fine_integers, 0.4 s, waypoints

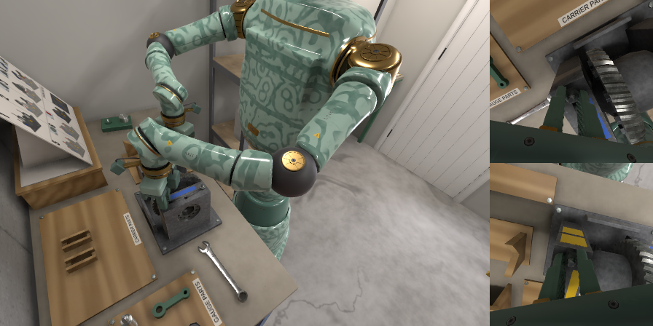R 386 -85 981, -1 0 -100, -45 89 1, 16. L 498 86 982, 0 0 -100, -65 -76 0, 16. Base. Camera 588 489 1501, -48 -55 -68, -81 57 11
38619,-8530,98125,7260,-30523,-69,1636,49810,8605,98189,29473,-10778,-48,1626,0,0,0

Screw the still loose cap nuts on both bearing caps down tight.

38555,-8500,98081,10131,-29683,-63,0,49832,8617,98220,30353,-7935,-56,0,0,2,3
